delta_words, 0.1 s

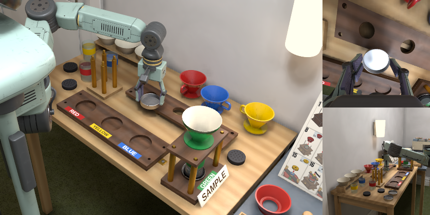R 10 821 1080, 0 100 1, 94 0 -34, 70. Base. Camera 906, 4 62 78, 100 -6 0

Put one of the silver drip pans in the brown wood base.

R left 9 down 3 near 59 tipnear 1 close 5 B500500500
